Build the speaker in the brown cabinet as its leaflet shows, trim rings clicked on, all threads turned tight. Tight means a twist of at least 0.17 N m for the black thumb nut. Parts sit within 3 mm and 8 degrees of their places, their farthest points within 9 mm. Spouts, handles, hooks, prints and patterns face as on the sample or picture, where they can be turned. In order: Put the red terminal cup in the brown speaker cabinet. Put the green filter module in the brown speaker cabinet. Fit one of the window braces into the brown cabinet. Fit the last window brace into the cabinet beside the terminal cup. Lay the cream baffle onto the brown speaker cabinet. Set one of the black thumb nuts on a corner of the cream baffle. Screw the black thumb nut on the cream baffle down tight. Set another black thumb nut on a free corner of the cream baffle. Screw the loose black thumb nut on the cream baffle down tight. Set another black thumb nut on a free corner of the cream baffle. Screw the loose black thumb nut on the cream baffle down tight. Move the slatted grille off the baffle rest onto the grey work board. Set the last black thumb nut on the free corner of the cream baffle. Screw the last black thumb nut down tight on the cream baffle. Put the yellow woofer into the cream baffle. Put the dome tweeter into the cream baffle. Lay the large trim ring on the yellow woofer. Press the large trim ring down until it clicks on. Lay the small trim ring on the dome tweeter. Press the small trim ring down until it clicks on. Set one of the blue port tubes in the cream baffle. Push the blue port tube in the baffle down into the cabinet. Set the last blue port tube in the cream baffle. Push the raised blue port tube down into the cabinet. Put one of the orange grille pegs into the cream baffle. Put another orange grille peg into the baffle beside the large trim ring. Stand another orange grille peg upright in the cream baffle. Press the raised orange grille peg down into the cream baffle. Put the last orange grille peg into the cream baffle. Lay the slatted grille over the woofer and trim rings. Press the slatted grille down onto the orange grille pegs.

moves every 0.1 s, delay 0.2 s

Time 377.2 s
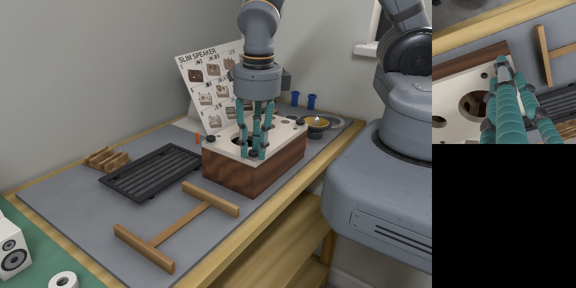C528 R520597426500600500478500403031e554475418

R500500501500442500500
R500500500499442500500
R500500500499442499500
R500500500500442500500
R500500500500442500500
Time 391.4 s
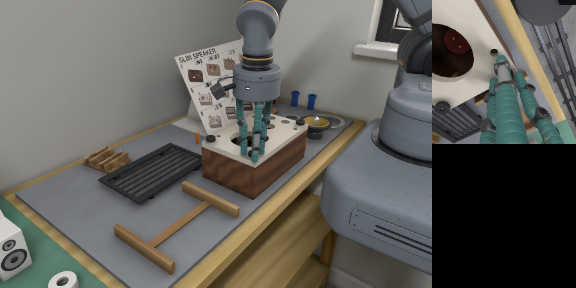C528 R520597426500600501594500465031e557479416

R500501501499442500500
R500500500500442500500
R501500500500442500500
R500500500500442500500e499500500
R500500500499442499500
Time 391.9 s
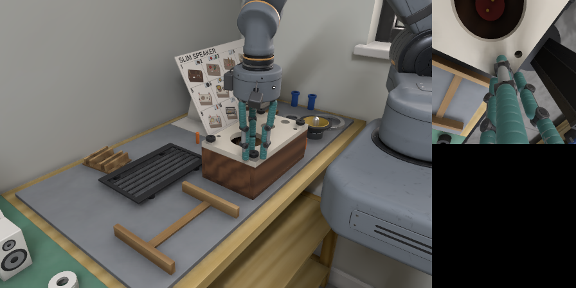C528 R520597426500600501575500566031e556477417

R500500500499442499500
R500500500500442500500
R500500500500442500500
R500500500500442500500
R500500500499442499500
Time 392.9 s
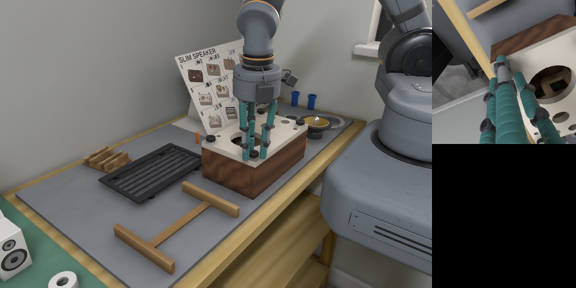C528 R520597426500600500403500526031e554476417

R499500500500442500500
R499500500499441499500
R500500500499445499488
R500500500500463500500
R500500500500482500500
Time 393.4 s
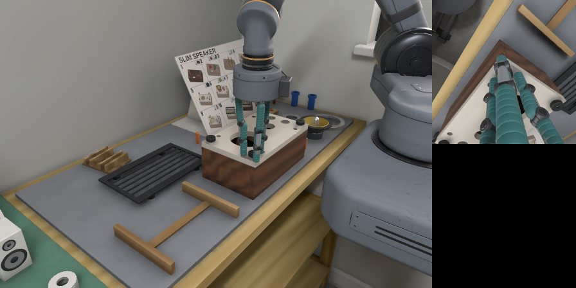C528 R520597426500600500431500428031e553475418

R501500500500493500500
hold
R500500500
hold
hold
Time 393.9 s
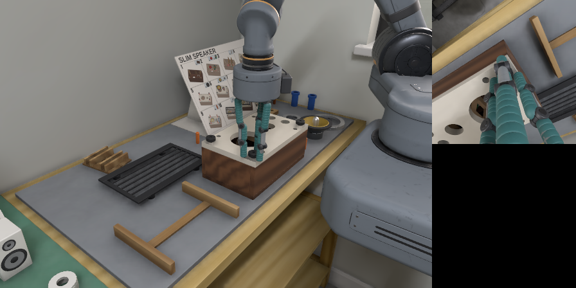C528 R520597426500600500452500412028e553475418

hold
R500500500500524500495
R500500500501548500500
R500500500501557500500
R500500500501558500500
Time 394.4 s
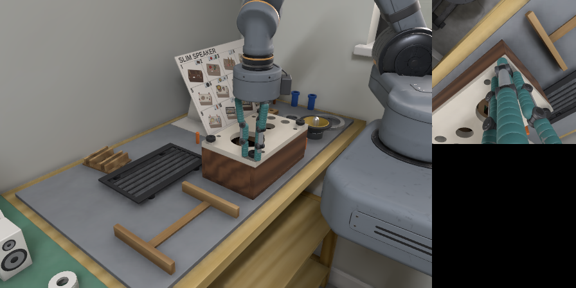C528 R520597426500600500432500426023e553475418

R500500500501558500500e504503500
R500500500501558500500
R500500500501558501500
R500500500501558500500
R499500500501558500500
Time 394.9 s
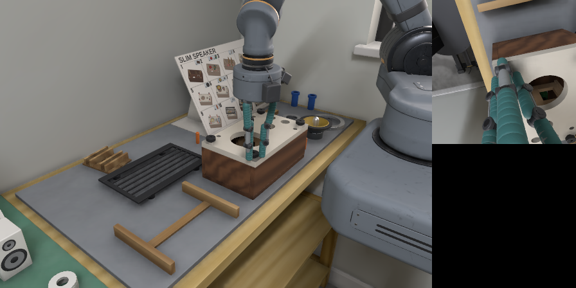C528 R520597426500600500403500524023e553476418

R499500500501558500500
R499500500501558500500
R499500500501558500500
R499500500501558499500
R499500500501558499500e503502497
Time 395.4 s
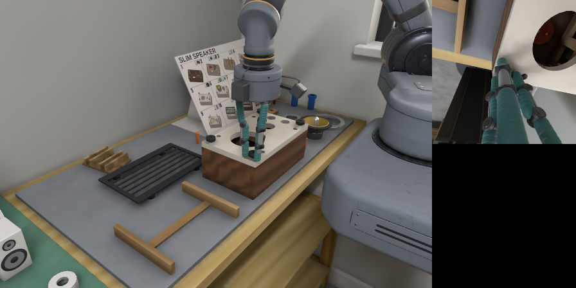C528 R520597426500600500476500597023e554476418

R499500500501558500500
R500500500501557500500
R500500501501558500500
R500500501501558500500
R500500501501558500500
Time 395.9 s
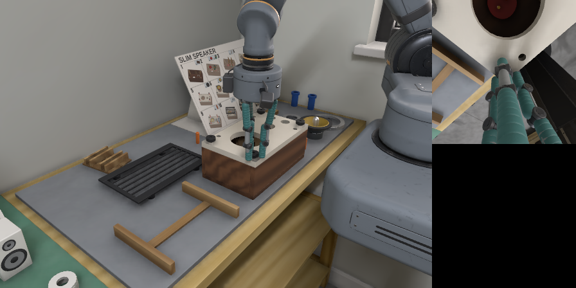C528 R520597426500600500574500568023e555477417

R500500501501558500500
R500500501501558500500e504503498
R500500500502558500500
R500500500502558499500
R500500500501558499500
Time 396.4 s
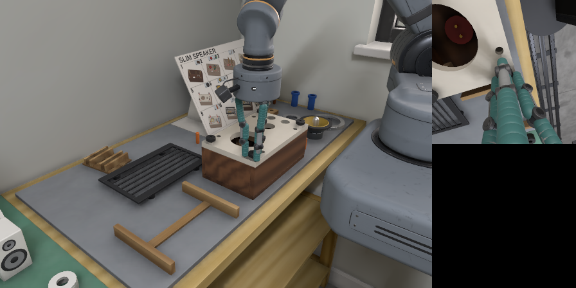C528 R520597426500600499594500467023e556478417

R500500500501558500500
R500500500501558500500
R500500500501558499500e504504497
R500500500501555499510
R500500500501538500508e503506497
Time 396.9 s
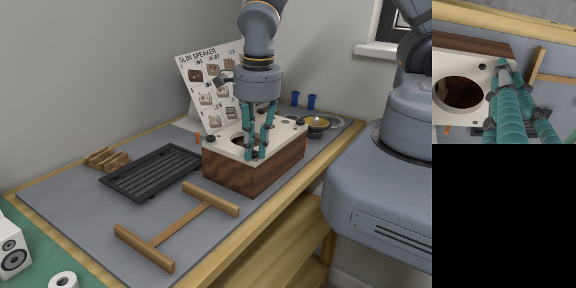C528 R520597426500600500515500401023e557479417

R500500500500514500500e505506497
R501500500500482500500
R501500500500456500500
R499500500500444499500
R499500500500442499500
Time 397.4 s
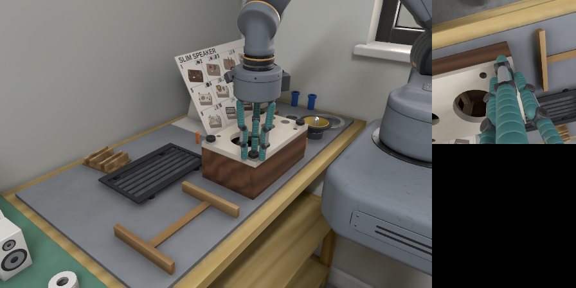C528 R521597426500600500492500400031e559481415

R500500500499442500500
R501500500499442500500
R500500500500442500500
R500500500500441500500e499499500
R500500500499441500500
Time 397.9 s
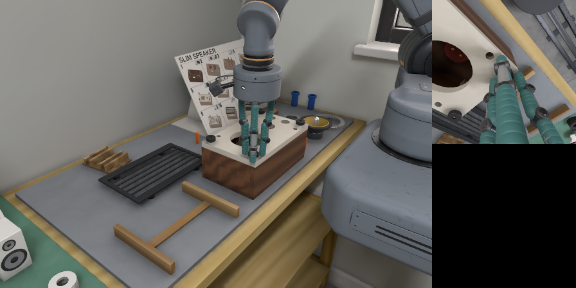C528 R520597426500600500583500445031e557479416

R501500500499442500500
R500500500500442500500
R499500500500442499500
R499500500500442499500
R500500500499443500500
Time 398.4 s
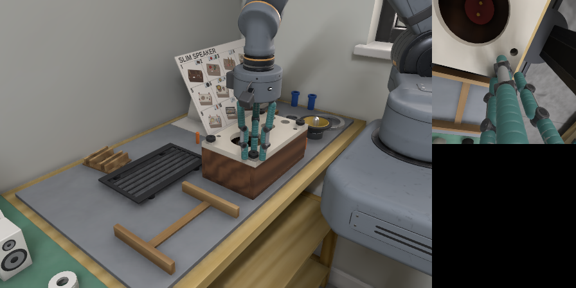C528 R520597426500600501588500548031e556478417

R501500500499442500500e501501500
R501500500499442500500
R501500500500442500500
R499500500500442500500
R499500500500442499500
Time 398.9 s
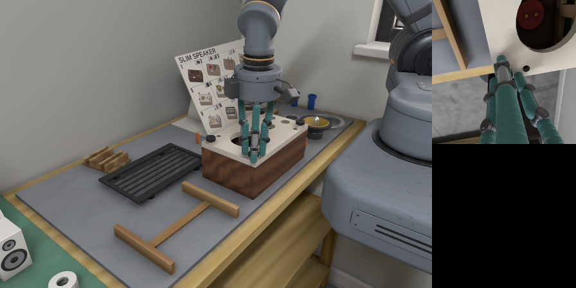C528 R521597426500600500499500600031e555477417

R500500500500442499500
R500500500499442500500
R500500500499442500500
R500500501500442500500
R500500500500442500500e501501500
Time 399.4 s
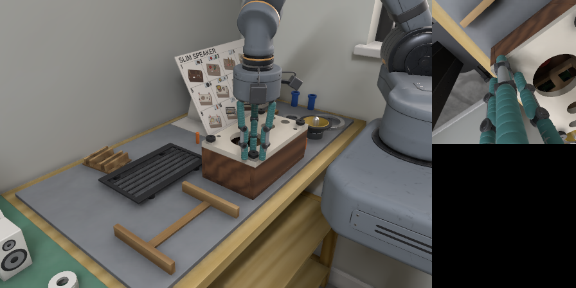C528 R520597426500600500411500546031e554476417

R500500500500442499500
R501500500500442500500
R500500500499442500500
R500500500499446500488
R500500500500463500500
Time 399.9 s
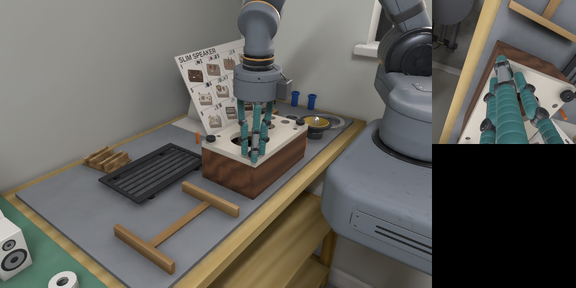C528 R520597426500600500417500444031e553476418

R500500500501482500500
R500500500500493500500
R499500501500498500500
hold
R499499500500501500495
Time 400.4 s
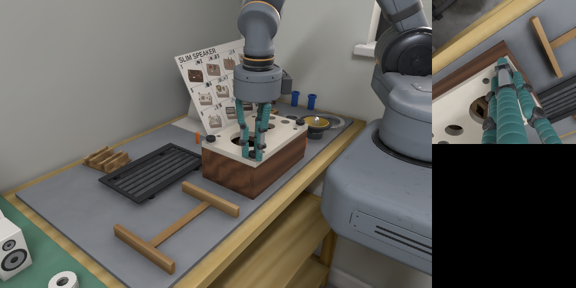C528 R520597426500600500452500412023e553475418

hold
R500499501500500500500
hold
hold
R500499501500524500500
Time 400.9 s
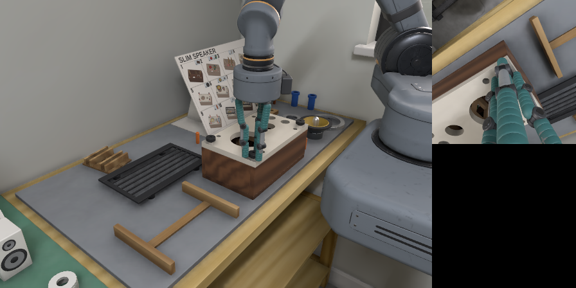C528 R520597426500600500452500412023e553475418

R500499500501548500500
R500500501501558500500
R500500501501558500500
R500500501501558500500
R500500501501558500500e504503500
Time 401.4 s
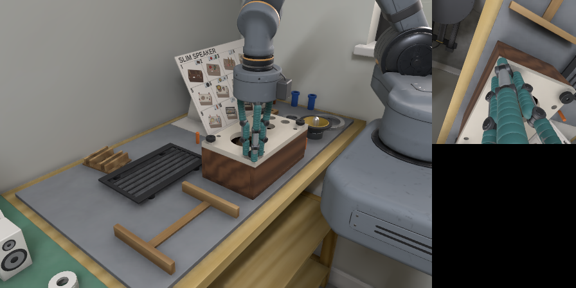C528 R520597426500600500408500461023e553475418

R500500501501558500500
R500500501501558500500
R500500500500493500500
hold
hold
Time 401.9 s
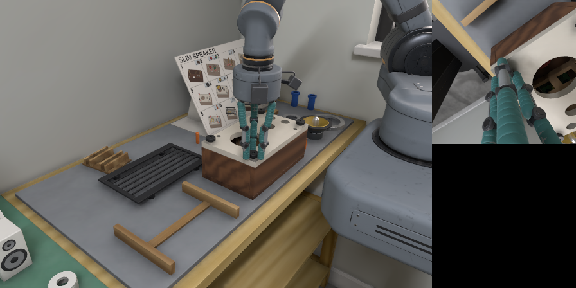C528 R520597426500600500416500554023e554476418

hold
hold
R500500500500499500490
hold
hold
R499500500500500500500
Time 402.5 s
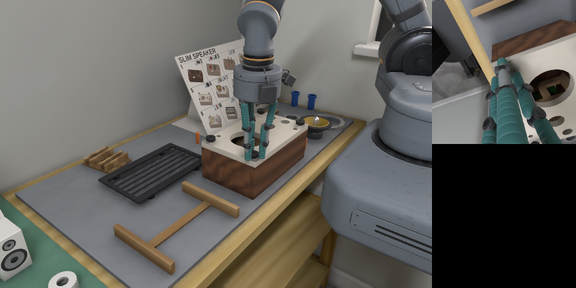C528 R520597426500600500404500528023e553476418

R499500500500501500500
R499500500500506500500
R499500500500512500500
R500500500500515500500
R500500500500516500500
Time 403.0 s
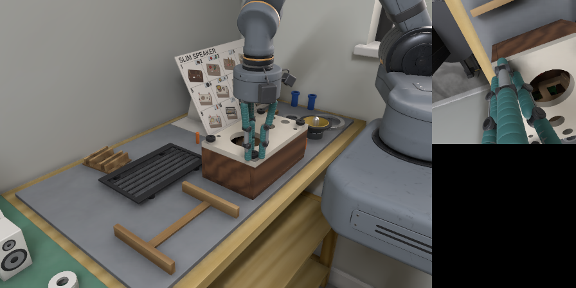C528 R520597426500600500405500530023e553476418

R500500500500499500500
hold
hold
hold
R500500500500499500500
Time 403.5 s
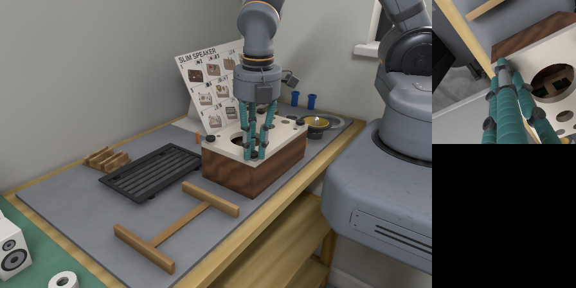C528 R520597426500600500408500540023e553476418

R500500500500499500510
hold
hold
hold
hold
hold
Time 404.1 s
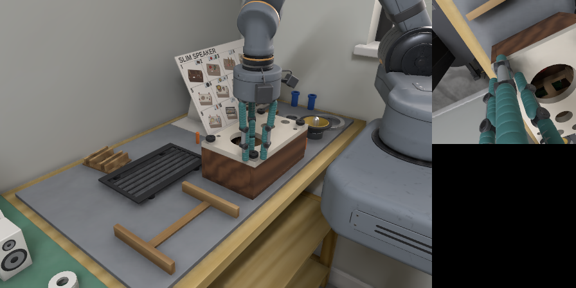C528 R520597426500600500408500539033e553476418

hold
R500493500
R500483500
R504479507500508500500
R510481517500520500500
R514487525500529500500
R516492528500533499500
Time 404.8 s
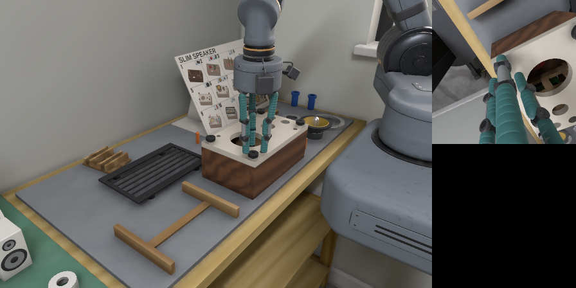C528 R521592427500600500410500543033e558473417

R514495523500528499500
R510497517501520499500
R505499510501512500500
R502500504
hold
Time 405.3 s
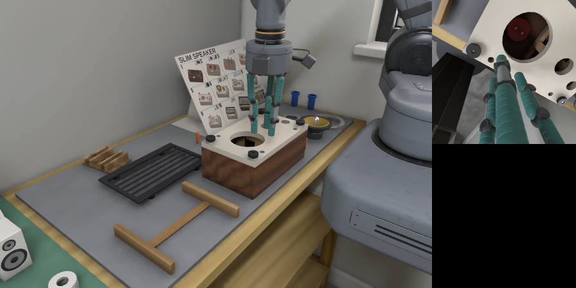C528 R528587439500600499441500581033e565472421

hold
hold
B500496500
B500486500
B500473500
B499461500
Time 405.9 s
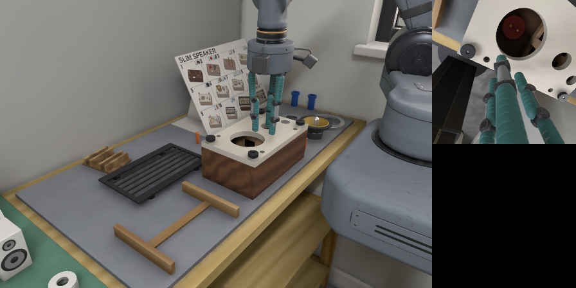C528 R529587440500600500445500583033e566472422

B499451500
B500444500
B499439500
B499436500
B499435500
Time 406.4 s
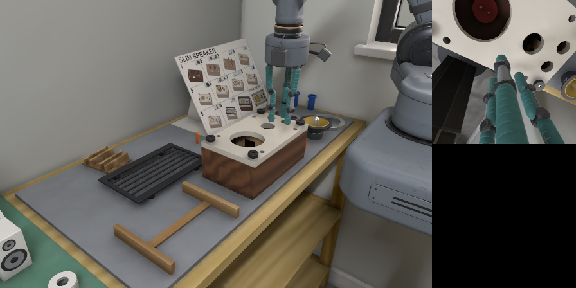C528 R542587457500600500445500583033e579472439

B499438500
B500443500
B499451500
B499460500
B500471500
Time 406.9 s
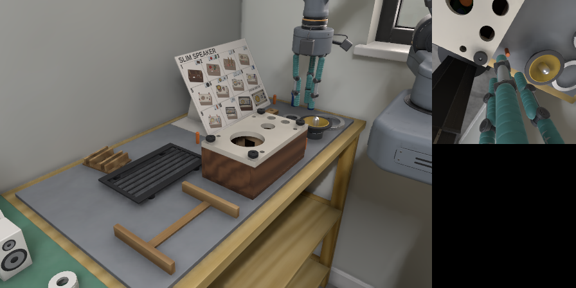C528 R564587484500600500445500583033e601472465

B500483500
hold
hold
hold
hold
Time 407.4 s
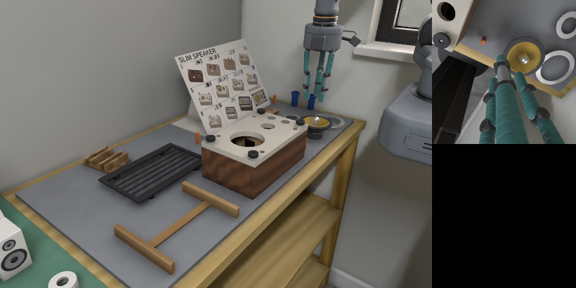C528 R573587495499600500445500583033e609472475

R501500501
hold
hold
R505509507500509500500
R510520517500519500500
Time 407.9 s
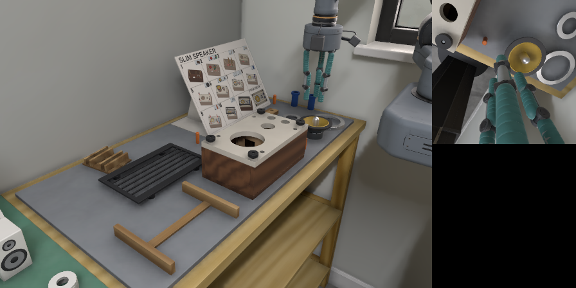C528 R572587494500600500445500583033e609472475

R516529525500528500500
R518533528500532500500
R515528524501528500500
R511520517501521500500
R505510508501511500500
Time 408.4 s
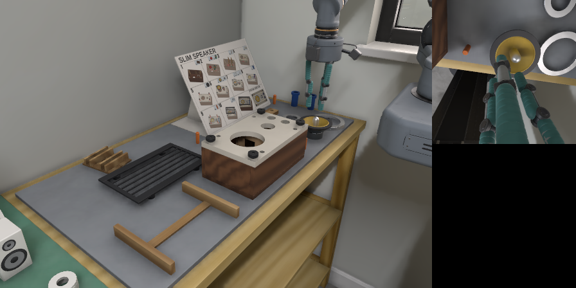C528 R578598503500600499479501598033e606477484

R502503503
hold
hold
R499510499500500500500
R498520499
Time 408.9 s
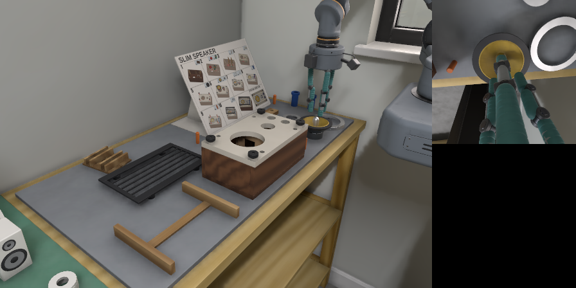C528 R581604508500600500498500600033e605480488

R498522500
R498518500500500500481
R500510500
R500503500
R500500500
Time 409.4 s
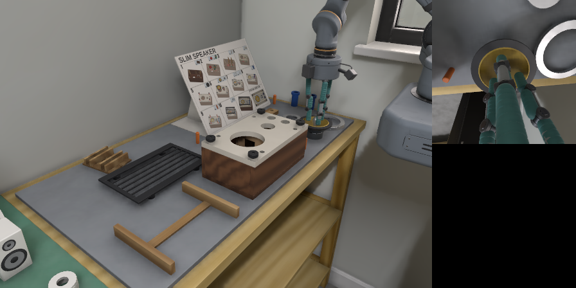C528 R580612508500600500498500600031e600485492

hold
hold
hold
R500500500500500500490
R500498500
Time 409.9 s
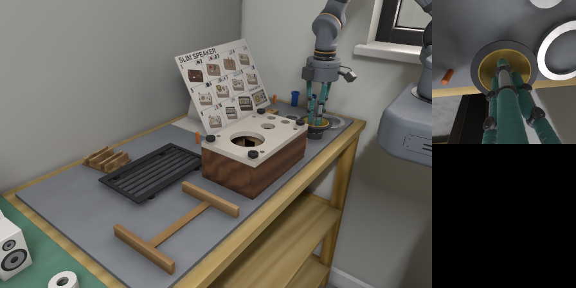C528 R580613508500600500498500600021e599486492

R500487500
R500474500
R500460499
R498450498
R491449493500497500500
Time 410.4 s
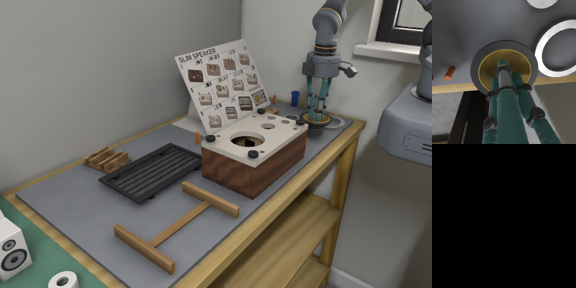C528 R580608508500600500498500600020e602482490

R483454486500493500500
R474467476500489500500
R466477469500487500500
R463484466500485500500
R462486465500485500500
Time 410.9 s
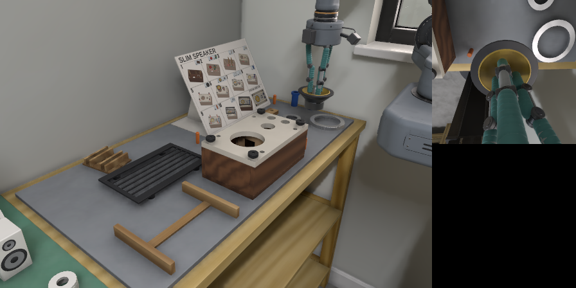C528 R574584502500600500489500599020e610471478

R462486465500485500500
R462486465500485500500
R462486465500485501500
R463486465500485501500
R463486465499485501500e478505489
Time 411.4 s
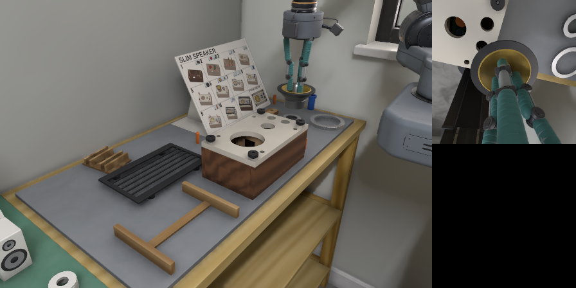C528 R554576483501600501462500593020e600470470

R463486465499485500500
R463486465500485500500
R462488465500485501500
R463495466500486501500
R466504468500487501500
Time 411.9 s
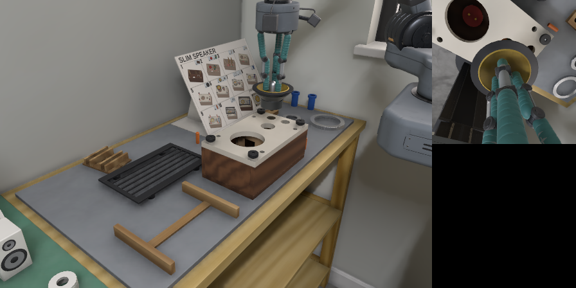C528 R534569464501600501438500578020e587472463

R477522478500491501500
R488537489500495501500
R498537497
R501526501
R502512501
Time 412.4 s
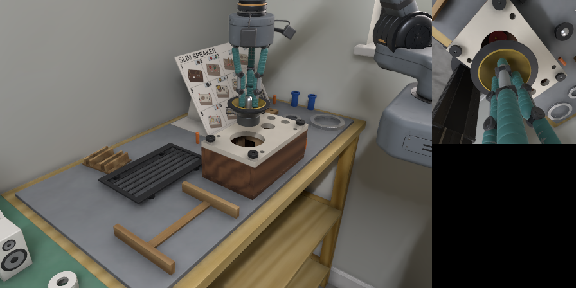C528 R519577450500600501423500564020e571477456

R501503501
hold
hold
R500502500499500500500
R500506500
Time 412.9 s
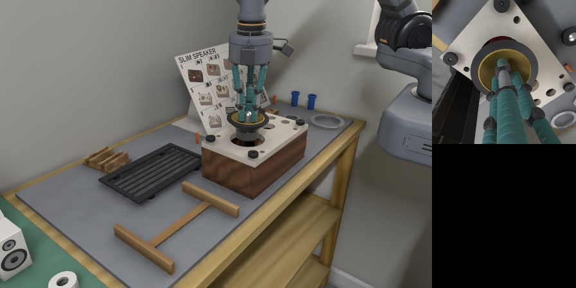C528 R519584450500600501423499564020e568480455

R500513500
R501520500
R501524500
R501523500e493514500
R500517500
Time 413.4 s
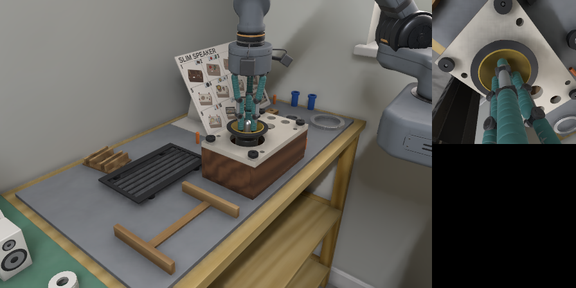C528 R519592450500600500423500564020e566482456

R500510500
R500503500
hold
hold
R500499500
hold
